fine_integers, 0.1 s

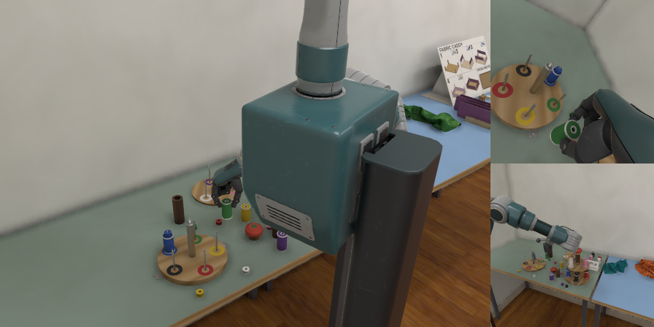R 450 -230 136, -1 0 -100, 80 60 -1, 12, tips 15 28 124, 16 67 125, 6 43 64, -10 41 57, -21 40 52. Base. Camera -274 576 885, 55 -67 -50, -78 -63 -1
44988,-22971,13580,-13982,-28012,8,1192,1525,2820,12419,1568,6696,12500,627,4327,6444,-951,4115,5707,-2122,4045,5234,0,0,0

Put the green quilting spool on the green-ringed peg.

48701,-19813,15382,-14010,-28037,11,0,1680,4082,12111,1701,5544,12187,626,4376,6360,-1004,4164,5659,-2105,4093,5196,-1,1,1
